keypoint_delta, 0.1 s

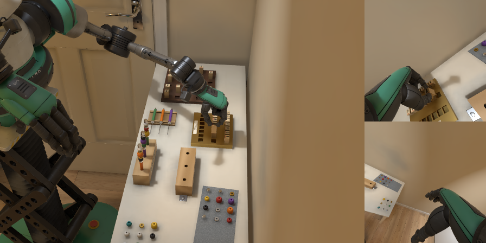R -255 557 590, -1 100 0, 95 1 -31, 96, tips 15 -12 123, 21 106 124, 4 106 125, -13 107 122, -28 104 102. L 101 942 1053, 0 100 -1, -99 0 12, 4, tips 15 -33 123, 16 -59 124, 7 -45 63, -10 -42 56, -22 -41 51. Base. Camera 1036, 0 66 75, 100 0 0

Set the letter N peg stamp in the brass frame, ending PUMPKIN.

R499500501t500500500 L500508496505501500496501502t502488497i502510496m500500500r500500500l500499499 B500500500
